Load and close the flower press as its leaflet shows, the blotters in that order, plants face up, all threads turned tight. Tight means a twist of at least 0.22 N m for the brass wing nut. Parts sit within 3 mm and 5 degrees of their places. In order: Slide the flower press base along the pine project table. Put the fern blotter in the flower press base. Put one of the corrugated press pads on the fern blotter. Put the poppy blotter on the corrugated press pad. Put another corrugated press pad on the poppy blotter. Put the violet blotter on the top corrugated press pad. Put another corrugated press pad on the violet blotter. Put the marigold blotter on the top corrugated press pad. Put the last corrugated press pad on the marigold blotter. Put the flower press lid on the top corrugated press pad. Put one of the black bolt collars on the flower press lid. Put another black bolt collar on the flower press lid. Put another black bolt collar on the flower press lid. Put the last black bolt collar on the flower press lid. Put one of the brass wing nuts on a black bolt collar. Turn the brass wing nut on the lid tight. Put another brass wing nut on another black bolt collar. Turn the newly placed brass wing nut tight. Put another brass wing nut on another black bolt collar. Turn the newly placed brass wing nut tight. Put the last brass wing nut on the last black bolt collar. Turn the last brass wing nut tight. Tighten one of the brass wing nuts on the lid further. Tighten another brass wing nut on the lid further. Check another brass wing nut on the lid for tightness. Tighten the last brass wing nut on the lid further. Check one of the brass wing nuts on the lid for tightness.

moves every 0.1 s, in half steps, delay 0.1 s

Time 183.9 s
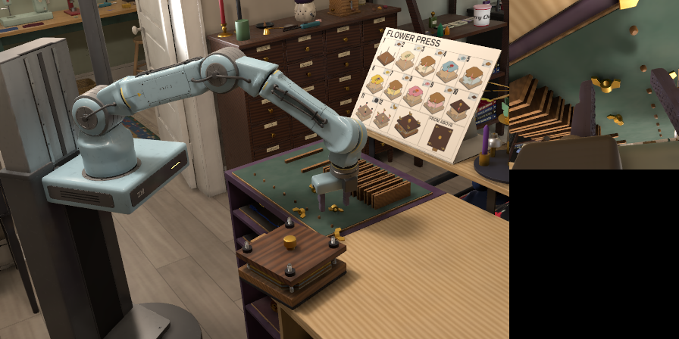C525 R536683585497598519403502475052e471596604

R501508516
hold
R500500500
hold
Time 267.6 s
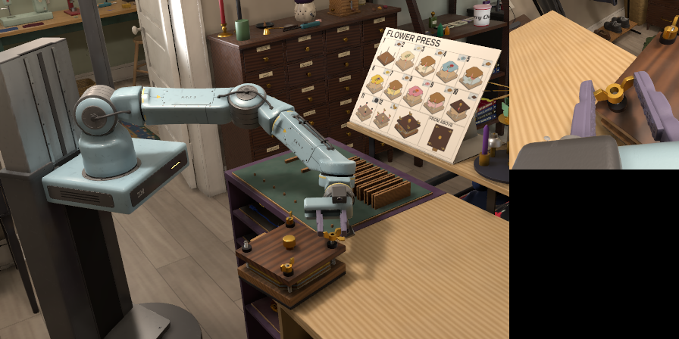C525 R528668524492522403400499508037e480629631

R500510500
hold
R500500500500500500504
hold
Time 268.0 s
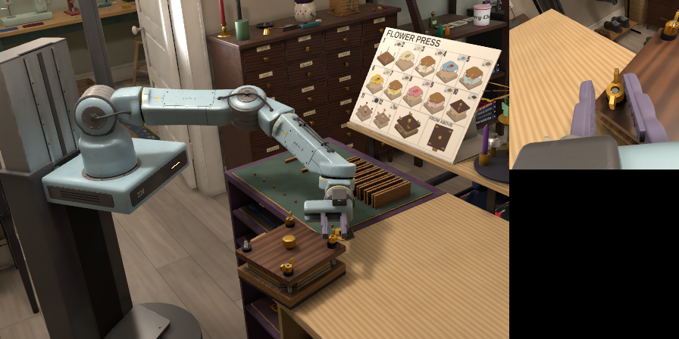C525 R528669525492522403400499508028e480630631

hold
hold
R500500500500500500520
hold
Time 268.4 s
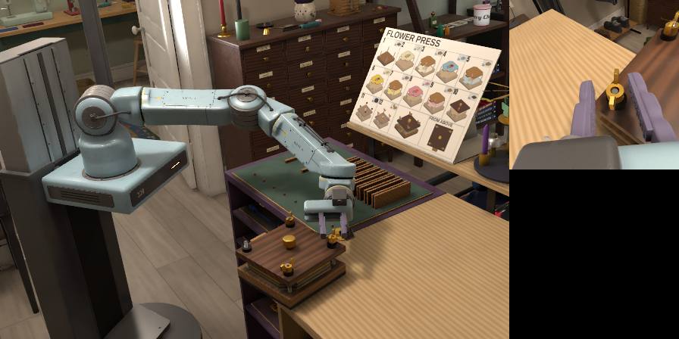C525 R528669524492522403400499508034e480630631

hold
hold
hold
hold
R506500500
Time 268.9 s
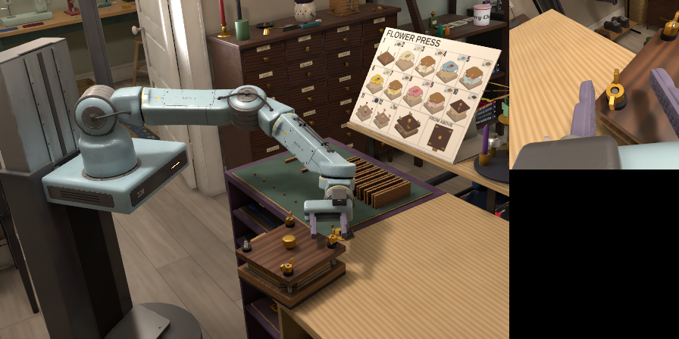C525 R528669524492522403400499508052e480630631

R510500499502500500500
R506502500512500499500
R502502500526498499500
R500502502548488497500e497404480
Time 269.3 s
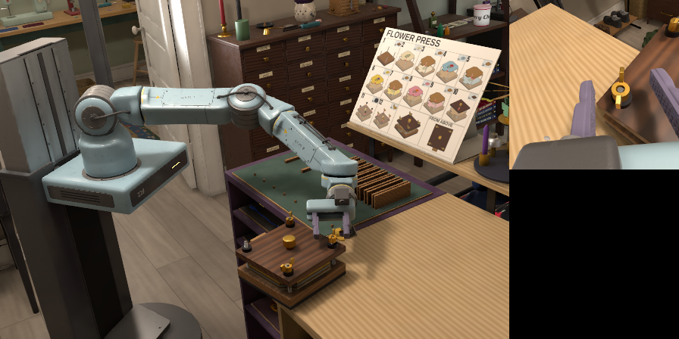C525 R529669524492531405400499508052e480625628

R500504506566478496500e488374465
R501502510566470500500e475370447
R501502512556462505500e466384434
R499502512546456508500e456396418
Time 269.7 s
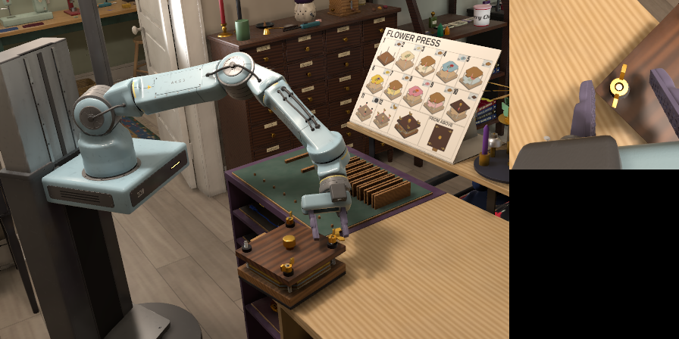C525 R529670526507566425401499490052e477605621

R497502514539450510500e445408409
R497502514533446512500e439428401
R495500514529438514500e432444393
R493500512525432515500
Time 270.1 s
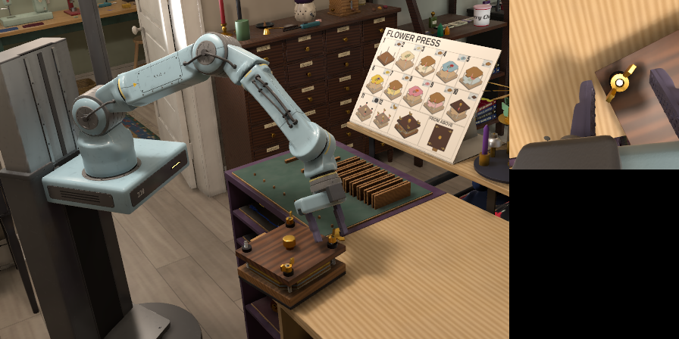C525 R529670529525585453412500453052e467586603

R489502513519426515500
R487502511513422515500
R484502509509420514500
R482504507507418512500
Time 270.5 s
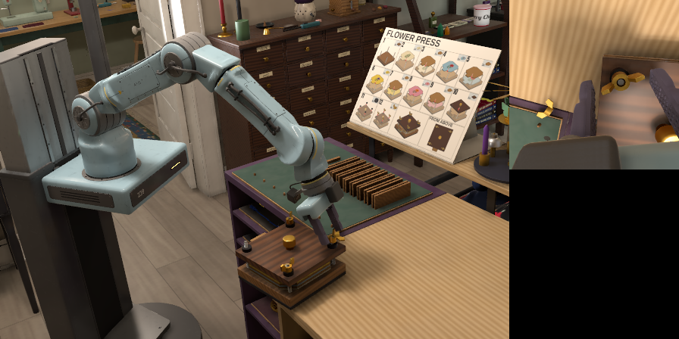C525 R526669531534592480450500413052e452580582

R480504505505416510500
R480504501500420506500
R482504499500424504500
R486504499500442502500
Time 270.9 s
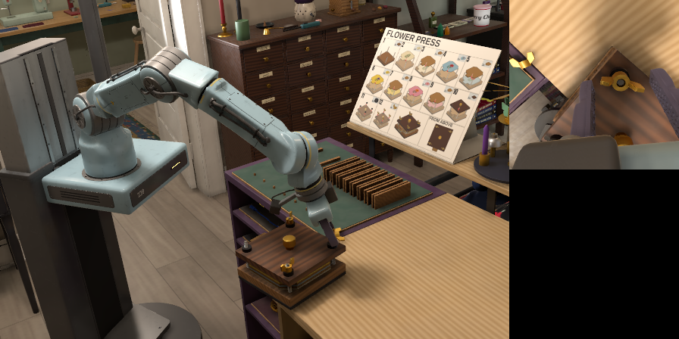C525 R522670532533594503509500400052e442585568

R494502496500464500500
R499500490500484500500
R503500484
R503502490
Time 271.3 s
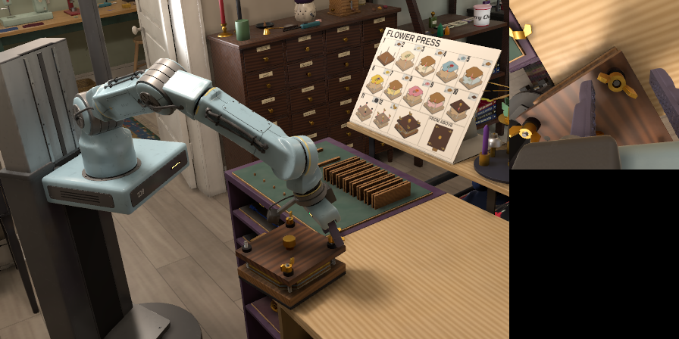C525 R521670530531595510532500405052e440590563

hold
hold
R502500500500500500490
R520500501
R536500500
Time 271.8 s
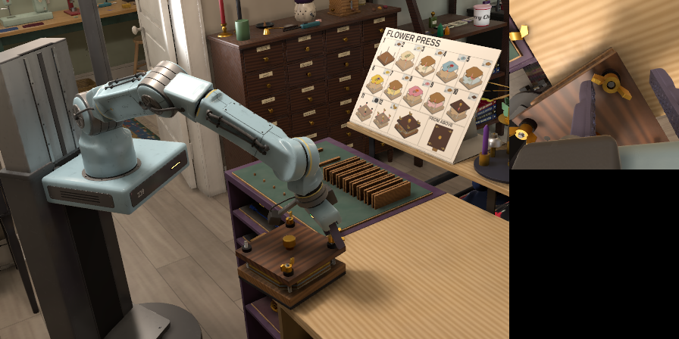C525 R522670530531595510532500405052e440592563

R539500488
R529500474
R514502463
R504502460
